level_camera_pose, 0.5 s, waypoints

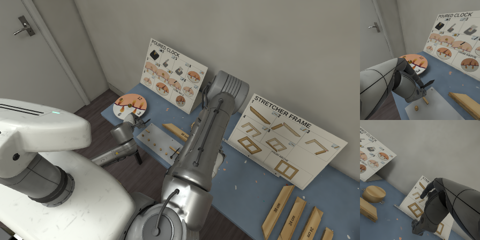R 145 812 367, 32 85 41, 50 -53 69, 41, tips 12 11 130, 16 90 132, 6 47 80, -11 44 72. L -204 922 611, 45 85 27, 50 1 -86, 1, tips 16 -37 134, 17 -61 136, 7 -48 70, -11 -46 62. Base. Camera 1004, 0 82 57, 100 1 0
R536703342532585541550447569041t500500500i500500500m500500500r500500500 L449730403545585527550501414001t500500500i500500500m500500500r500500500 B500500500

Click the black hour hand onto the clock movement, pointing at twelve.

L425729431546585524545501411001t500492498i501506498m500500501
